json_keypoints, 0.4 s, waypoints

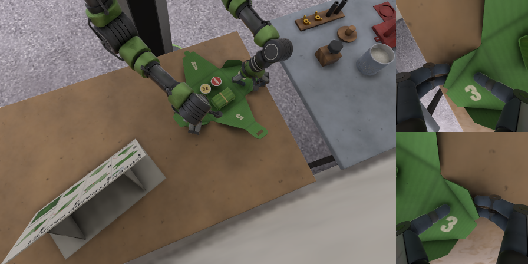R 497 -129 765, 10 -11 -99, 61 -78 15, 39, tips 0 -28 128, 12 28 130, -12 29 131. L 496 148 765, 9 12 -99, -61 -78 -15, 39, tips 0 28 128, 12 -28 130, -12 -29 131. Base. Camera 733 -329 1655, -22 19 -96, 61 79 2
{"right": {"points": [485.4, -116.0, 883.8, 478.8, -106.1, 760.8, 515.2, -152.0, 769.4], "thumb": [0.0, -28.2, 128.2], "index": [11.5, 27.7, 130.4], "middle": [-11.5, 28.5, 131.3]}, "left": {"points": [485.5, 133.4, 884.0, 478.3, 124.6, 760.9, 514.3, 171.0, 769.9], "thumb": [0.0, 28.1, 128.4], "index": [11.5, -27.6, 130.2], "middle": [-11.5, -29.1, 131.4]}, "base": [0.0, 0.0, 0.000]}

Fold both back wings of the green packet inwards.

{"right": {"points": [483.6, -113.4, 880.3, 479.7, -108.1, 757.0, 515.4, -153.2, 767.8], "thumb": [0.0, -28.4, 130.4], "index": [11.5, 27.5, 130.3], "middle": [-11.5, 26.5, 130.3]}, "left": {"points": [483.1, 131.4, 881.0, 479.0, 127.3, 757.6, 514.0, 172.7, 768.7], "thumb": [0.0, 29.1, 130.4], "index": [11.5, -27.3, 130.1], "middle": [-11.5, -26.1, 130.4]}, "base": [-0.4, -0.1, 0.000]}
